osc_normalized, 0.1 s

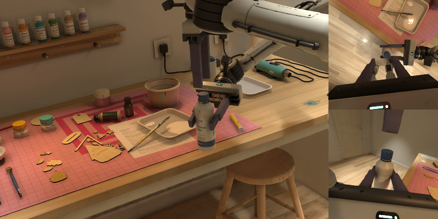R 461 -114 143, 17 95 -26, 98 -18 0, 51. L 455 -117 274, 0 0 -100, -6 -100 0, 61. Camera 175 971 678, 31 -86 -40, -95 -30 -9

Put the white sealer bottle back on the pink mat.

[-0.042, -0.108, -0.001, -0.001, 0.000, -0.016, 0.30, -0.016, 0.041, 0.025, 0.000, 0.000, 0.000, 0.05]
